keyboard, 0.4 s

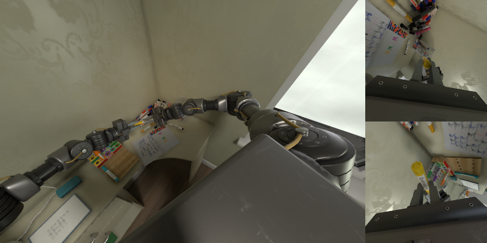R -220 560 478, -91 41 0, 28 63 -72, 15. L -267 550 447, 56 35 75, -1 -90 43, 17. Base. Camera 757, 0 76 65, 100 0 0

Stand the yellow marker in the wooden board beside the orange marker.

R> z12 L> x17
